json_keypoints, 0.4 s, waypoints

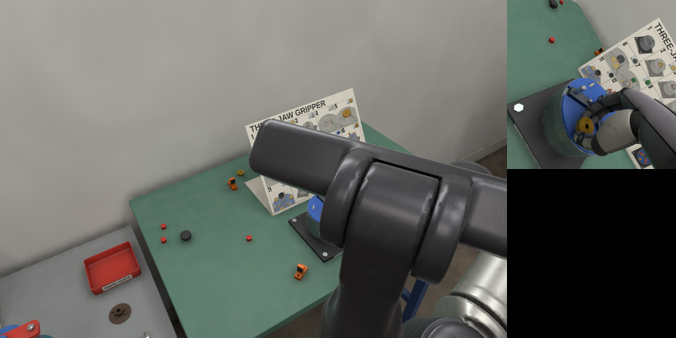R 539 -266 965, -1 -1 -100, 88 48 -1, 18, tips 12 24 104, 20 54 105, 5 55 105, -9 36 47. Base. Camera -77 108 1721, 75 -16 -64, -25 -97 -5
{"arm": {"points": [540.1, -264.7, 1085.1, 522.7, -275.0, 965.3, 556.2, -256.7, 964.9], "thumb": [12.2, 24.0, 104.3], "index": [19.6, 54.3, 105.1], "middle": [4.7, 55.2, 104.8], "ring": [-9.1, 35.9, 46.8]}, "base": [0.0, 0.0, 0.000]}

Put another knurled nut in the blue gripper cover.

{"arm": {"points": [539.7, -266.0, 1085.0, 527.4, -264.2, 965.0, 550.6, -267.7, 964.9], "thumb": [14.1, 38.4, 100.1], "index": [18.6, 44.6, 103.2], "middle": [4.7, 43.7, 100.8], "ring": [-9.1, 36.0, 46.8]}, "base": [-0.1, -0.1, 0.000]}
